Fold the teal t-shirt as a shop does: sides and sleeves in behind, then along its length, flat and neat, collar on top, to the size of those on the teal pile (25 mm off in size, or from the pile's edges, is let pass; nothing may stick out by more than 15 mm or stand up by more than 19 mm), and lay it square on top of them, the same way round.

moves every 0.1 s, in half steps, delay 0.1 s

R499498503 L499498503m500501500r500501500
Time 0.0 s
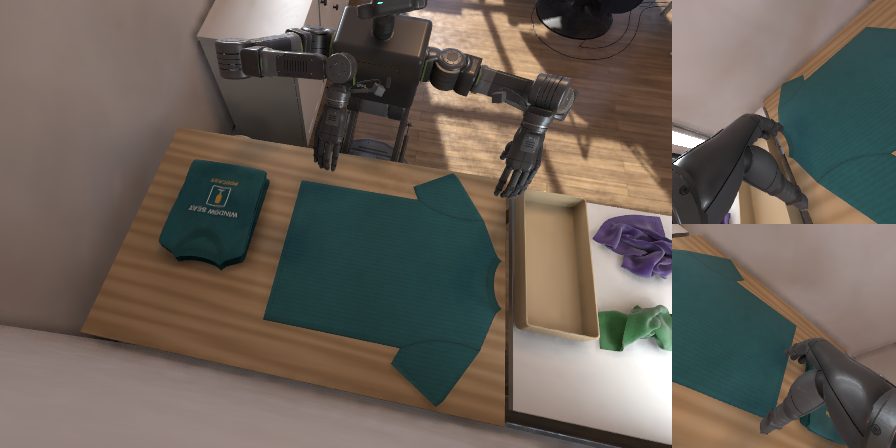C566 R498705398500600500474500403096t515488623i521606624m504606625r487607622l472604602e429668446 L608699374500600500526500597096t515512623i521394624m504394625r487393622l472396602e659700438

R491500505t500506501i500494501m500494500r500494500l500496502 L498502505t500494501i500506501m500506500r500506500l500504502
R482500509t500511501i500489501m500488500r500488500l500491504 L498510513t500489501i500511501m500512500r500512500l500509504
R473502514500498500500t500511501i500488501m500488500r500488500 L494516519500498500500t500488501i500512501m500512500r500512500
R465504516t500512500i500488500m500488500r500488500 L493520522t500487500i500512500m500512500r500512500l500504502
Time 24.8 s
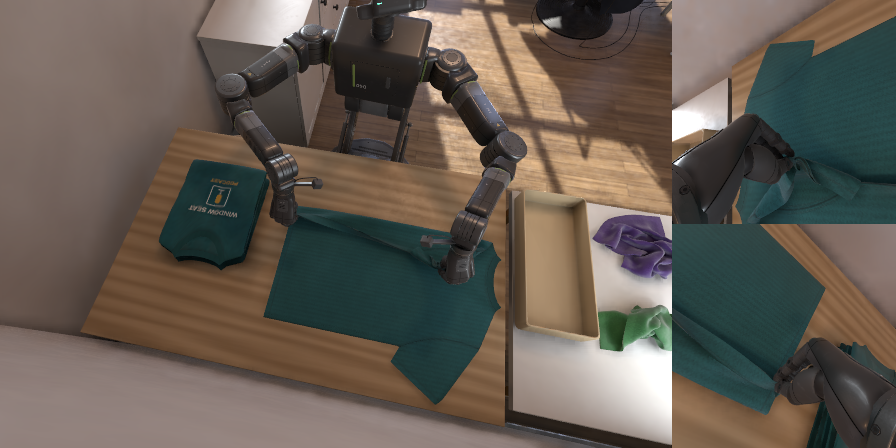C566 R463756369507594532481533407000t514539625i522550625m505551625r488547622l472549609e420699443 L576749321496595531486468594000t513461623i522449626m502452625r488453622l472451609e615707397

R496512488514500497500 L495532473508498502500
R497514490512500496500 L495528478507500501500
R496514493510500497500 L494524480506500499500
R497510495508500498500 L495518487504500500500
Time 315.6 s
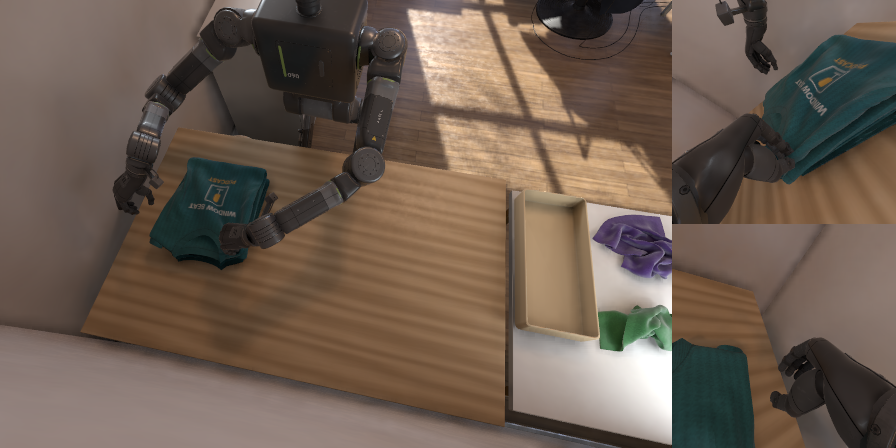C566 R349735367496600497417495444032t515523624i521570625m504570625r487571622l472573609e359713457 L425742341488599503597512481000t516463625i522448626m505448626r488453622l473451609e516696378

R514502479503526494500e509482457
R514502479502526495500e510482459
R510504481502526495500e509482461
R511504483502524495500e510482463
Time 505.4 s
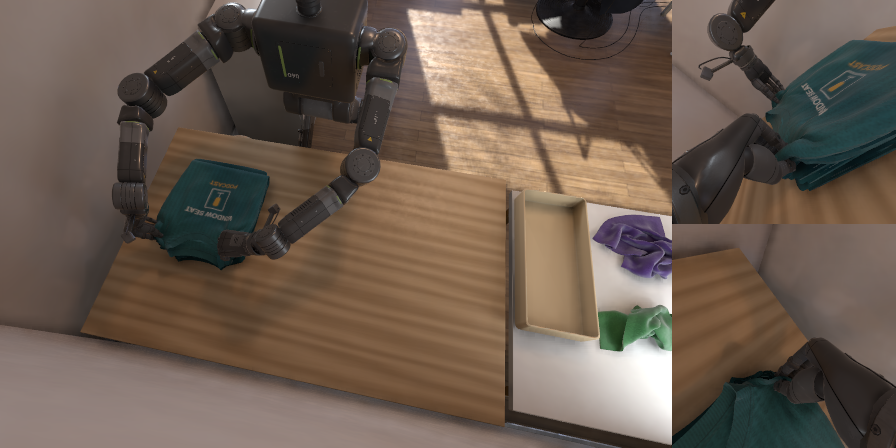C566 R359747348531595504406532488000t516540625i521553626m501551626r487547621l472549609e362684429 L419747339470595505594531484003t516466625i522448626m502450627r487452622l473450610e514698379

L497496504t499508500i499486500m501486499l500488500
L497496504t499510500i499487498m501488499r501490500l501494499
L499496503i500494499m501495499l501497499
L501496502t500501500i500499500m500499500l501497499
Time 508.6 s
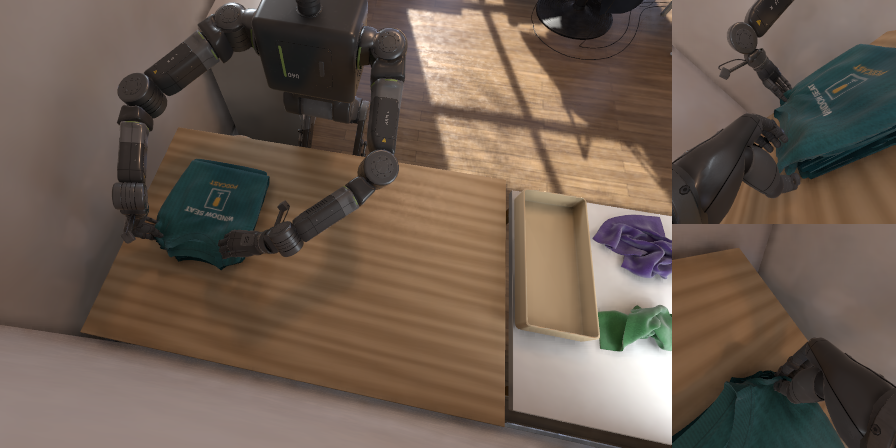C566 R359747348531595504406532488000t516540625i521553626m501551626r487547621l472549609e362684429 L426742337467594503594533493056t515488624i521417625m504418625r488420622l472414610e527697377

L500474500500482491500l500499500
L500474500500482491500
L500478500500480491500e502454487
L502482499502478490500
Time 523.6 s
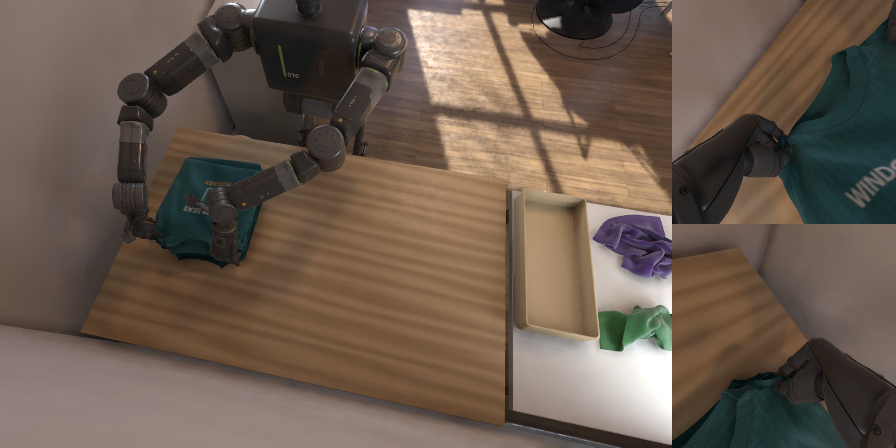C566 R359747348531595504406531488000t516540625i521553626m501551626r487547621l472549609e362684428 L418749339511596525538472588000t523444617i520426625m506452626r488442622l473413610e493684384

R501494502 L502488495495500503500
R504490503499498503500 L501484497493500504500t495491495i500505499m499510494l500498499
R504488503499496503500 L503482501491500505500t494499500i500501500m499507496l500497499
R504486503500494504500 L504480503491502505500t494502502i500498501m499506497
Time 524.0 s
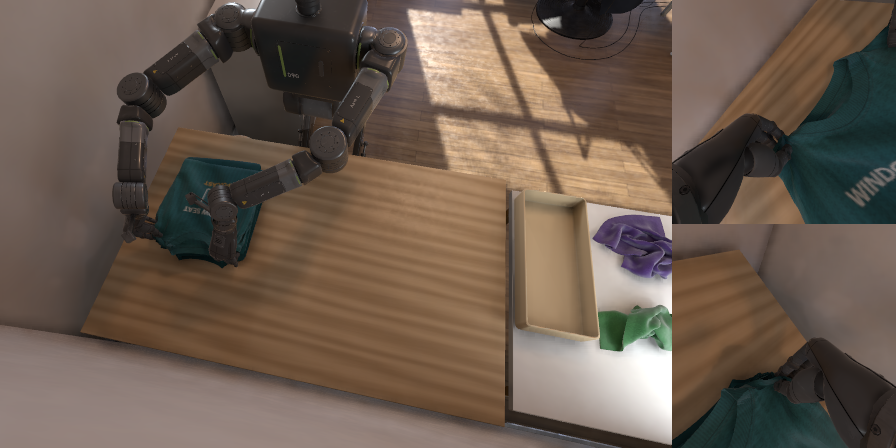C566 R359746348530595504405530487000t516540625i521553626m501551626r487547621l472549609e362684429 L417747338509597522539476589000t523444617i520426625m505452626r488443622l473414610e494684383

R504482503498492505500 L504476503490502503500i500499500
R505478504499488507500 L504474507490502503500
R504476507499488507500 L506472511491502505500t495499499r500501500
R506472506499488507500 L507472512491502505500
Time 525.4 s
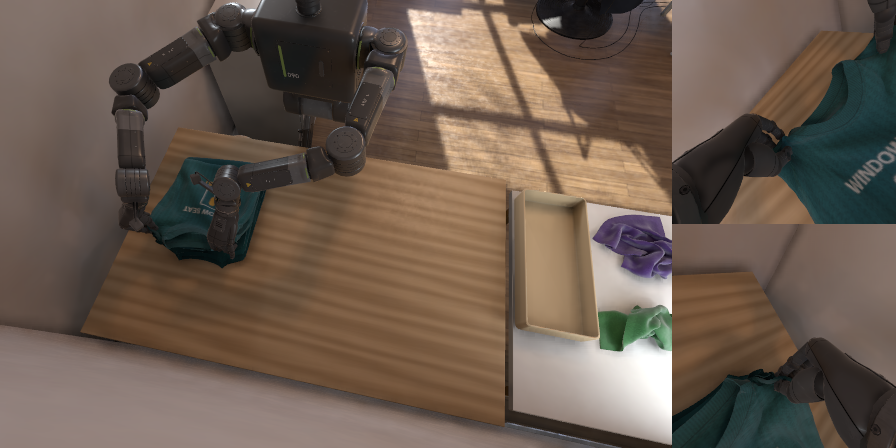C566 R360736350520598506406521472000t516540625i521553626m501551626r487547621l472549609e359679432 L418736341504600508543491590000t522446619i520424625m504454625r488443622l473412610e505677377

R503496501
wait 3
Li501507501l495498499
Li502510500l498513503
Li502511499l498514503
Li500512498l498512502
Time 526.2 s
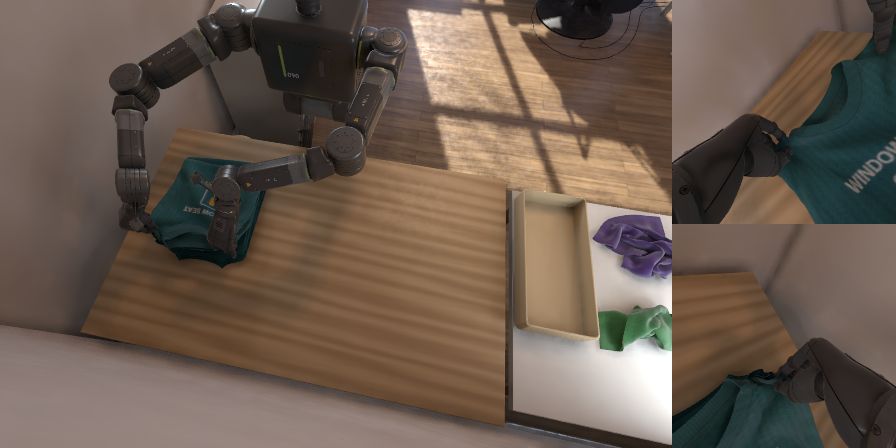C566 R360736350520598506406521472000t516540625i521553626m501551626r487547621l472549609e359679432 L418736341504600508543491590000t522446619i522428626m504454625r488443622l470420612e505677377

Li499512498l497506501
Ll497505500
Li499512498l499504500
Li499513497
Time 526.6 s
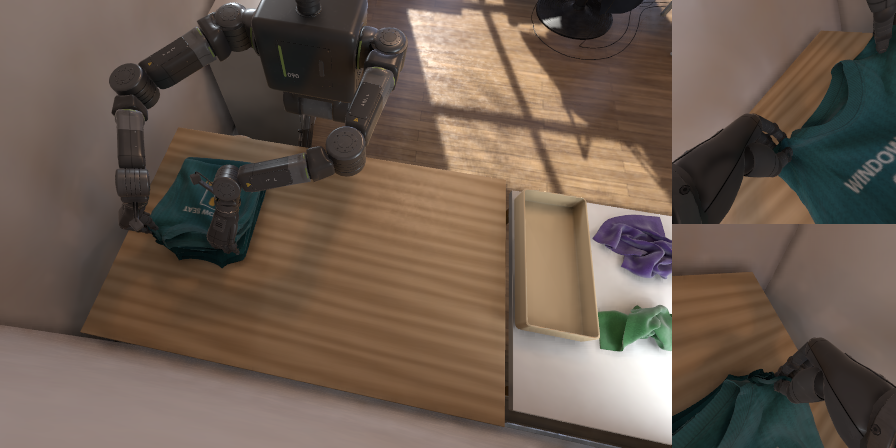C566 R360736350520598506406521472000t516540625i521553626m501551626r487547621l472549609e359679432 L418736341504600508543491590000t521447620i522431626m504455625r488444622l467430613e505677377

Ll502504500
Li499514497
hold
Li499514496
Li499515496
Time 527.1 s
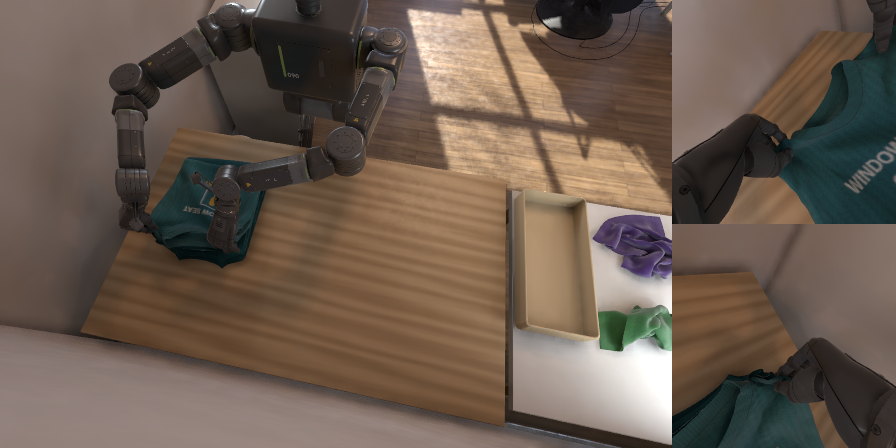C566 R360736350520598506406521472000t516540625i521553626m501551626r487547621l472549609e359679432 L418736341504600508543491590000t521449620i522433626m504455625r488444622l468434613e505677377

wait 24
R503484505500496500500 L503486505498502501500
R505474509499494503500 L503474510
R507468512497492504500 L504468512498502501500
R507466514497490504500 L507466512496502502500
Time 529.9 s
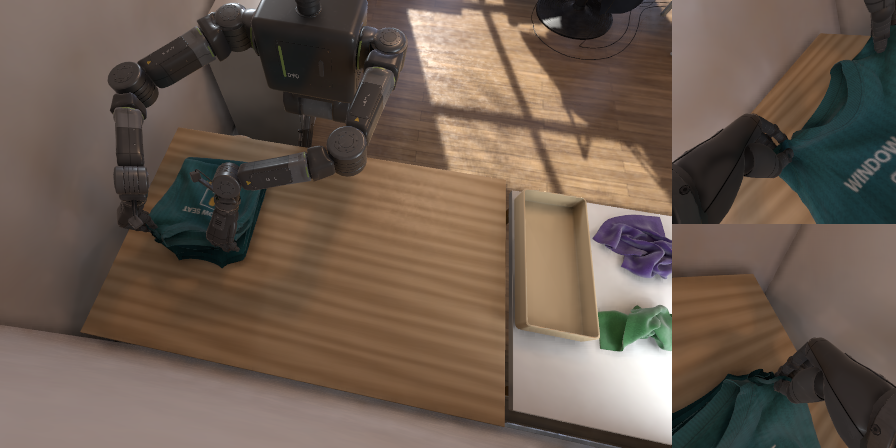C566 R360734350519598506407520470000t516540625i521553626m501551626r487547621l472549609e358678433 L418734342504600508543492590000t521449621i522434627m504456625r488444622l468435613e506676377

R505464513497490504500 L507464512
R507462512498488505500 L505464513498502501500
R506462515500488504500 L503462514496502502500
R507460517498488505500 L506460515496502502500
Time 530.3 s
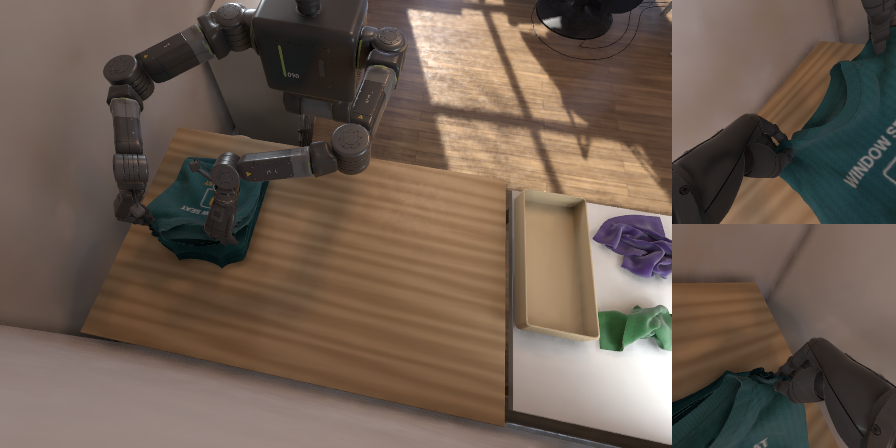C566 R360727353516599506409517462000t516540625i521553626m501551626r487547621l472549609e355676437 L419727345503600506545494589000t521449621i522434627m504456625r488444622l468435613e508673376

R507458517497488504500 L507460517496502502500
R508456519498486505500 L508458519496502502500
R508454519498486505500 L506454520496502502500e506470499
R509454520498486505500 L506454520496502502500
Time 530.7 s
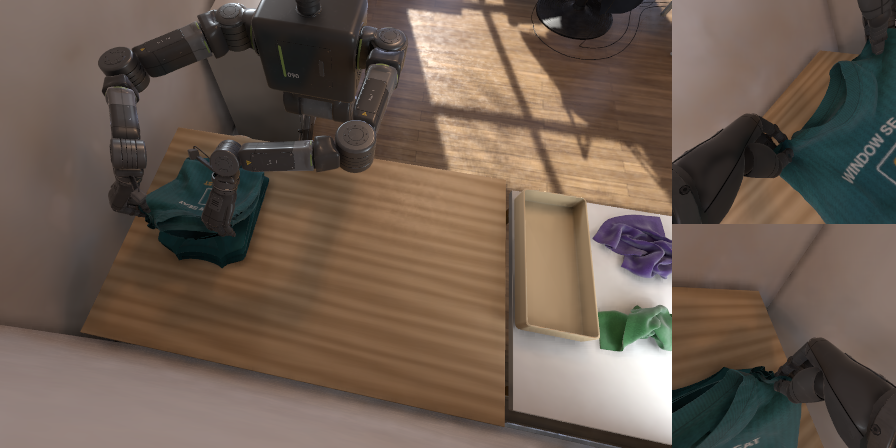C566 R361719356512599506413513453000t515540625i521553626m501551626r487547621l472549609e353672441 L420719348501600503546497589000t521449621i522434627m504456625r488444622l468435613e510669375

R509452522497486504500 L507454521496504502500
R508450523497486506500 L509452522496504502500
R509450525497486506500 L510450524496502502500
R510448528496488505500 L510450528496502502500
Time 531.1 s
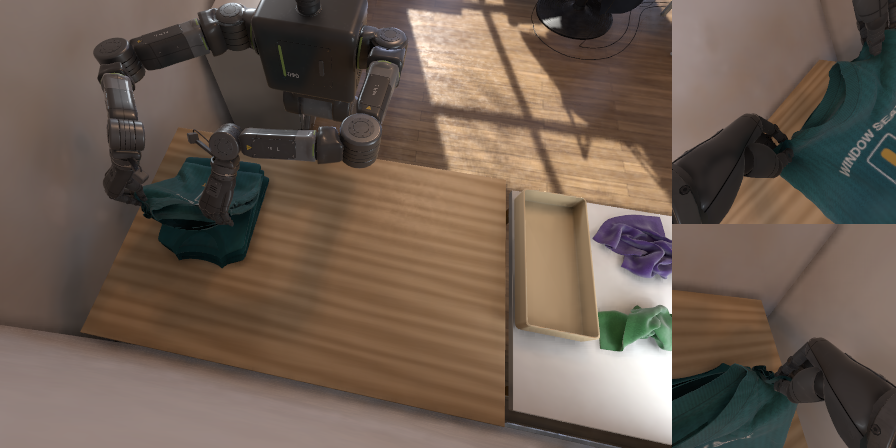C566 R362709361507600505417509444000t515540625i521553626m501551626r487547621l472549609e350669446 L420709352500600500548500588000t521449621i522434627m504456625r488444622l468435613e513663375

R511448530496488505500 L510448531496502502500
R511446530496486505500 L511448533496502502500
R512444532496486505500 L511446533495504503500e509468504
R512444532497486506500 L513448534495504503500e509466504
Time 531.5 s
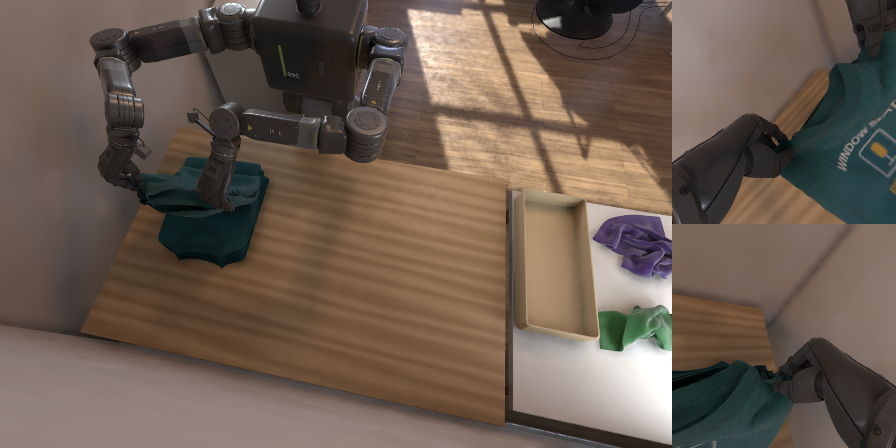C566 R364697367503600501424503435000t515540625i521553626m501551626r487547621l472549609e348665453 L422697359498600496549504587000t521449621i522434627m504456625r488444622l468435613e516656375

R512444532497486506500 L513446534495502503500
R512446532496486505500e494482528 L512446532496502502500
R511444530494486506500 L511446530496504502500
R514444527494486506500 L514446527495504503500
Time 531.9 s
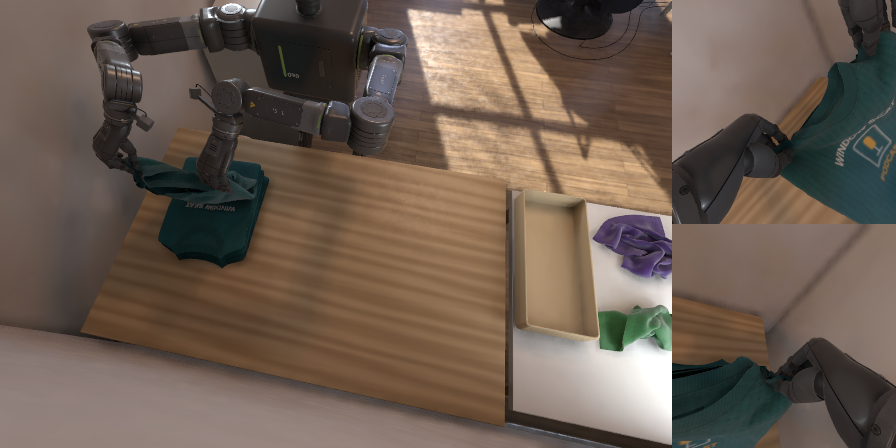C566 R366687373499600499430498428000t515541625i521553626m501551626r487547621l472549609e346663457 L424688365496600493551508586000t521449621i522434627m504456625r488444622l468435613e517651376

R524444524496486505500 L523446522
R535440520496488505500 L534440518499504503500
R547440516494488506500 L549442512499504503500
R556444511494488506500 L557446509496504502500
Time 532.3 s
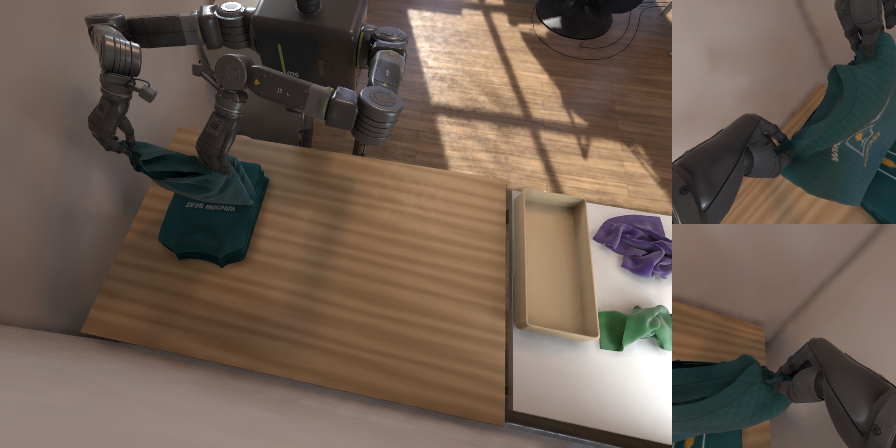C566 R371673378495600493439492422000t515541625i521553626m501551626r487547621l472549609e347658459 L429674370494599491553511584000t522449621i522434627m504456625r488444622l468435613e524644376

R559458505496488505500 L557460501
R554476499496490505500 L553478497498502501500
R533488498496494502500 L532492497
hold
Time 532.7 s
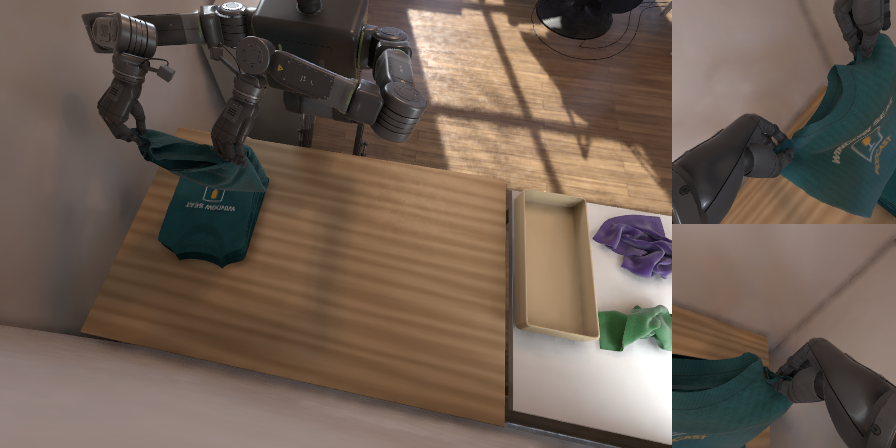C566 R382666379492599489445487418000t515541625i521553626m501550626r487547621l472549609e348655455 L440668369492599489555514583000t522449621i522434627m504456625r488444622l468435613e532643376

L501498502
hold
hold
hold
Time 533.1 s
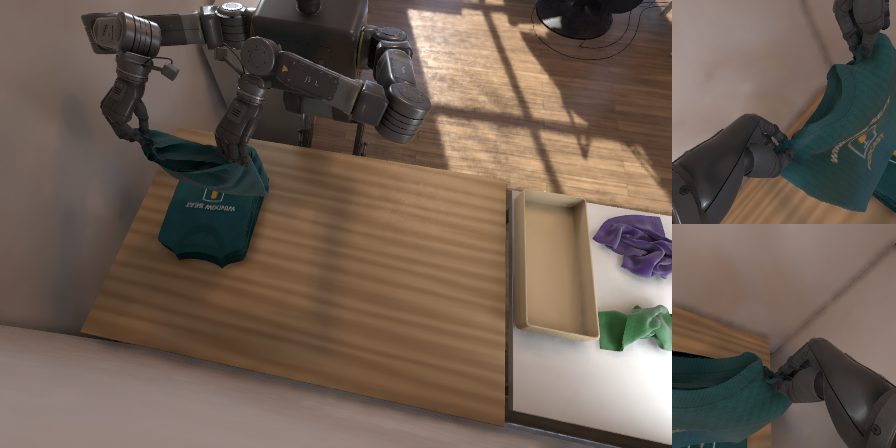C566 R382666378493599489446487417000t515541625i521553626m501550626r487547621l472549609e348655454 L441668369493599489555513583000t522449621i522434627m504456625r488444622l468435613e533643376

hold
R505498502 L505496502
hold
hold
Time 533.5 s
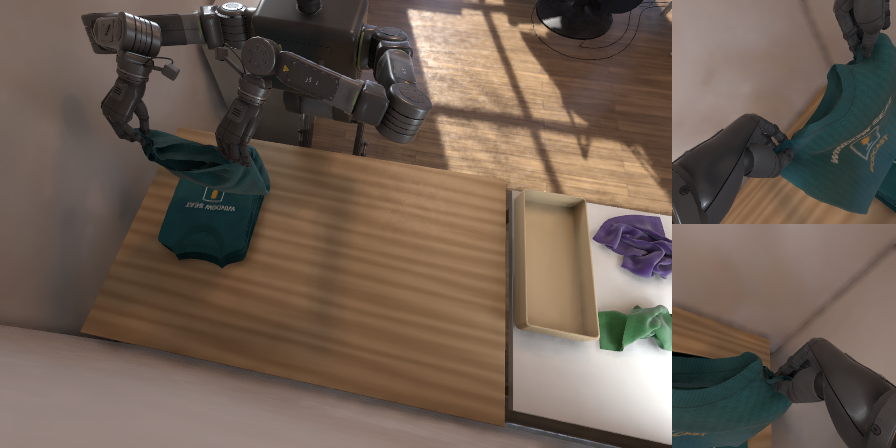C566 R383666378493599489446486417000t515541625i521553626m501550626r487547621l472549609e348655454 L441668369492599489555513583000t522449621i522434627m504456625r488444622l468435613e534643376

hold
hold
hold
hold
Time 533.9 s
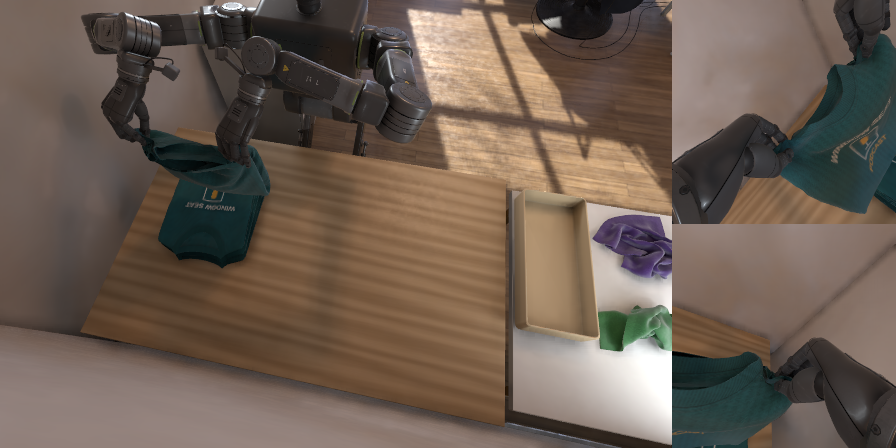C566 R383666378493599489446487417000t515541625i521553626m501550626r487547621l472549609e348655454 L441668369492599489555513583000t522449621i522434627m504456625r488444622l468435613e534643376

hold
hold
hold
hold
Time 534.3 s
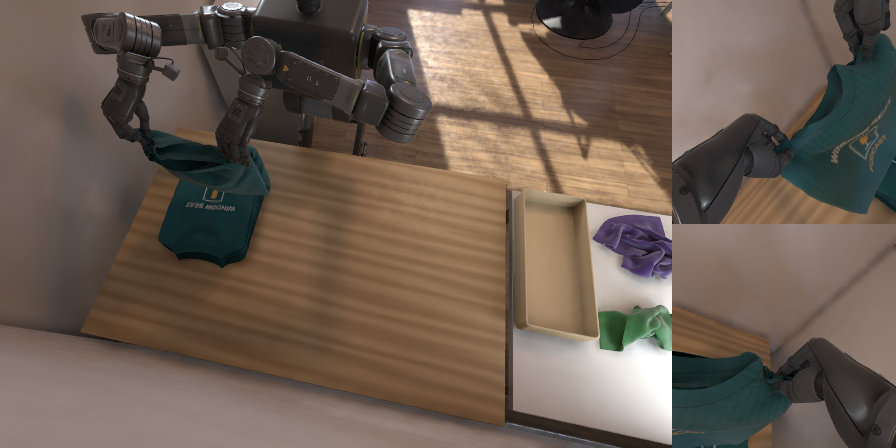C566 R383666378493599489446487417000t515541625i521553626m501550626r487547621l472549609e348655454 L441668369492599489555513583000t522449621i522434627m504456625r488444622l468435613e534643376

hold
hold
hold
hold
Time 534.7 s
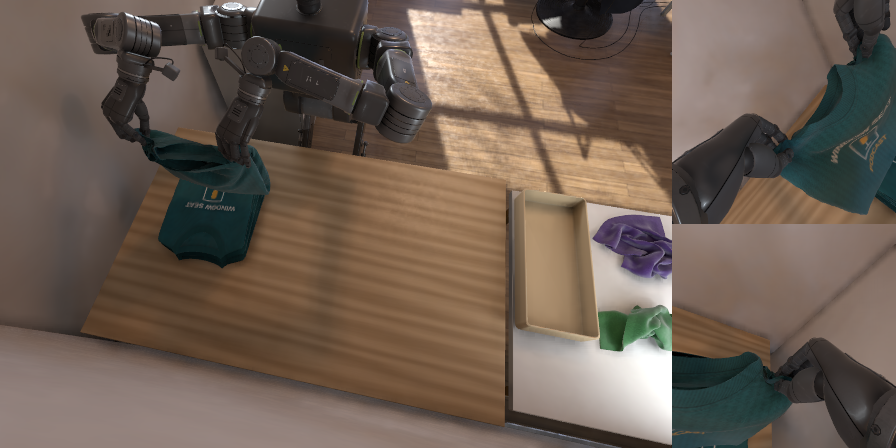C566 R383666378493599489446487417000t515541625i521553626m501550626r487547621l472549609e348655454 L441668369492599489555513583000t522449621i522434627m504456625r488444622l468435613e534643376

hold
R516496496500498500500 L516498496
R529496491 L531498490498500501500
R541498487499498503500 L543498486e542502503
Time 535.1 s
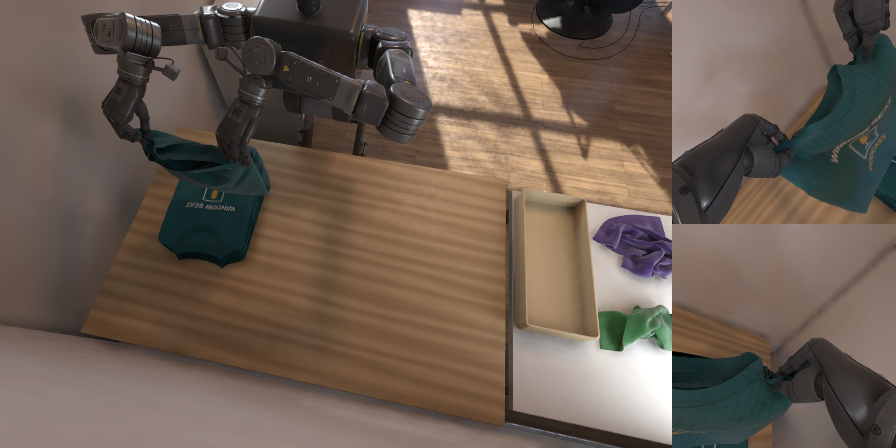C566 R384666378493599489446487417000t515541625i521553626m501550626r487547621l472549609e349655453 L442668369493599489555513583000t522449621i522434627m504456625r488444622l468435613e535643376

R544498486497496504500e515484474 L546498485498500501500
R549498485 L548496484498500501500
R551494485498496501500 L550496483498500501500
R553500481498496501500 L553500481498500501500
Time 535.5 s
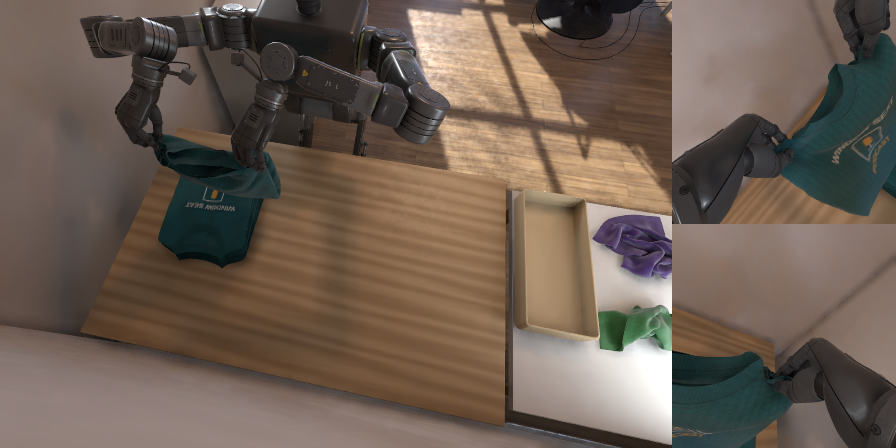C566 R393666374492599487448485416000t515541625i521553626m501550626r487547621l472549609e352652447 L451667365492599487555515582000t522449621i522434627m504456625r488444622l468435613e544644377

R558500476496496502500e527472465 L559500478
R562498476496496502500e530468466 L561498474496500502500
R565496477496496502500 L564498475
R566498474498496501500e537480455 L566500474498500501500
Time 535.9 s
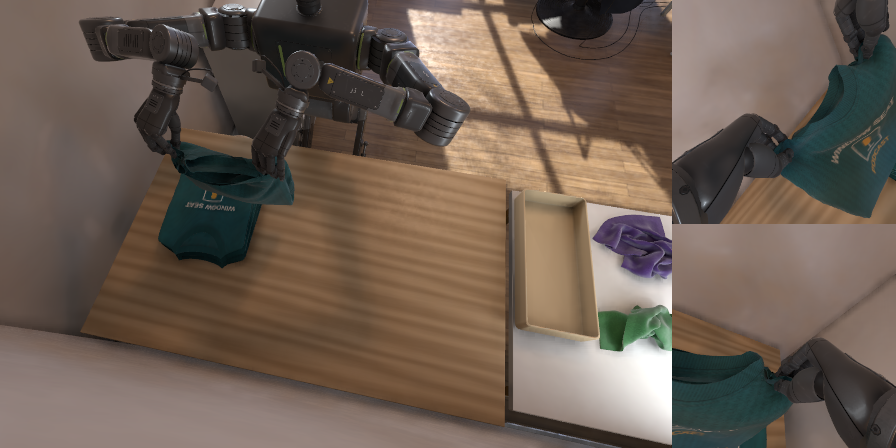C566 R404667369491599486450483415000t515541625i521553626m501550626r487547621l472549609e358647439 L462668360491599486554517582000t522449621i522434627m504456625r488444622l468435613e556648378

R566500472498496501500e541468462 L565500473498500501500
R566500472496496502500e546468462 L566500470496500502500
R566500472496494502500 L566502470496500502500
R565500473496494500500 L564500471496500502500
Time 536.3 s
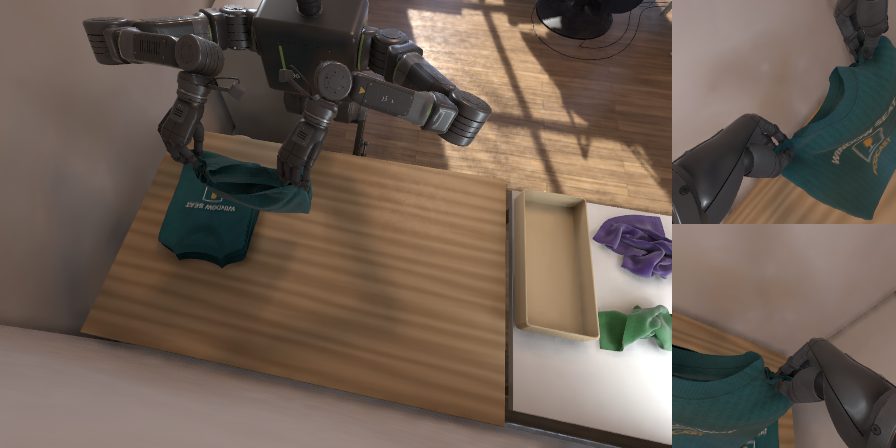C566 R418667363490598484453481414000t515541625i521553626m501550626r487547621l472549609e367641430 L476668353490598484554519582000t522449621i522434627m504456625r488444622l468435613e569653382

R564504471496496502500 L565502468
R564506471496498502500 L563504469496500502500
R561506470496498502500 L560506468e548520531
R559508471496498500500 L558510469496500502500e545516533
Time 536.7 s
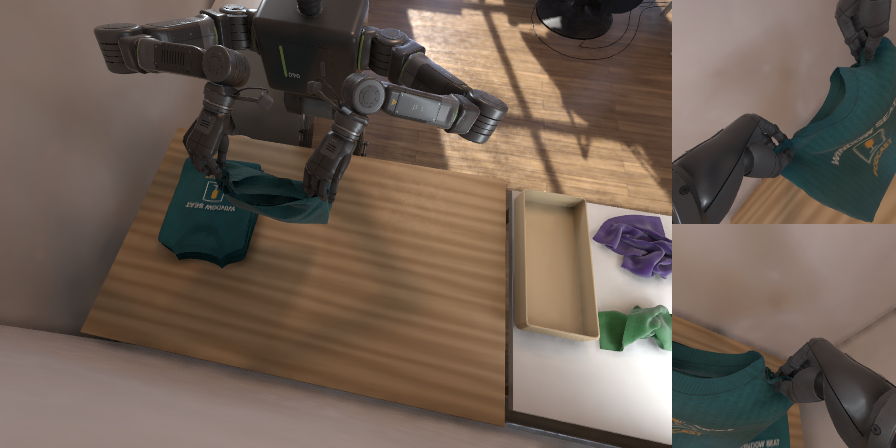C566 R433668356490598481456479413000t515541625i521553626m501550626r487547621l472549609e378639420 L490669346488598482554522581000t522449621i522434627m504456625r488444622l468435613e581658388

R555512471496498500500 L557510470
R550514471496498502500 L552512470496500502500
R549512472496498502500 L546512471
R545512474 L545514474496500502500
